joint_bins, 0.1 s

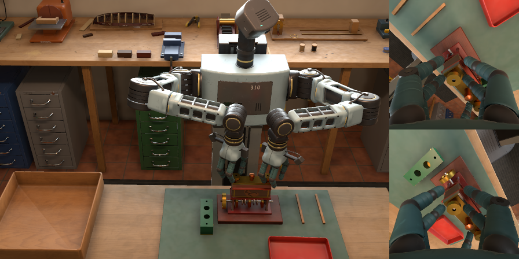R joints 113 29 -101 109 -71 84 113, 402 -52 1037, 0 0 -100, -81 58 0, 30, tips 19 -23 131, 19 23 131, -19 24 131, -19 -24 131. L joints 102 33 -91 107 -78 93 38, 423 81 1036, 0 0 -100, 81 -58 0, 30, tips 19 23 131, 19 -23 131, -19 -24 131, -19 23 131. Torso joints 698. Base. Camera 1526 -147 2026, -81 -2 -59, -2 100 0

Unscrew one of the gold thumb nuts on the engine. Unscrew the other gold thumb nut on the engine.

131 124 125 128 130 125 173 46 128 128 128 128 128 128 128 128 128 128 128 128 126 124 131 124 128 131 84 48 128 128 128 128 128 128 128 128 128 128 128 128 128 128 128 128
